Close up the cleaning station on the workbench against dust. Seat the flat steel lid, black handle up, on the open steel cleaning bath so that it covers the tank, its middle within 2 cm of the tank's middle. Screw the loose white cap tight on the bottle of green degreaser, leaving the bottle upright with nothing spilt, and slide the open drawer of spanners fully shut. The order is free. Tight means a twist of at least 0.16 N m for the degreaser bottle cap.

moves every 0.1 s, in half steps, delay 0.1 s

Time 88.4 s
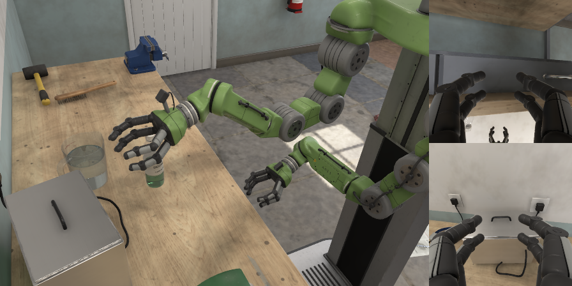C536 R455618409421522443442500581059t518462647i518538647m482538647r482462647e558645481 L540713471425537446559500419050t518533647i518467647m482467647r482533647e630684441

hold
hold
hold
hold
hold
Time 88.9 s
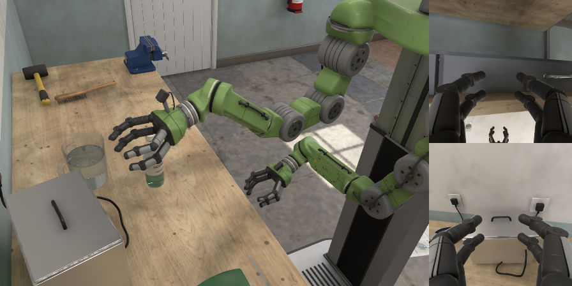C536 R455618409421522443442500581059t518462647i518538647m482538647r482462647e558645481 L541713471425537446559500419050t518533647i518467647m482467647r482533647e630684441

hold
hold
hold
hold
hold
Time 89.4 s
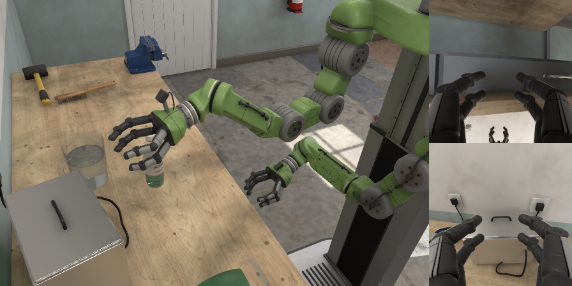C536 R455618409421522443442500581059t518462647i518538647m482538647r482462647e558645481 L541713471425537446559500419050t518533647i518467647m482467647r482533647e630684441

done
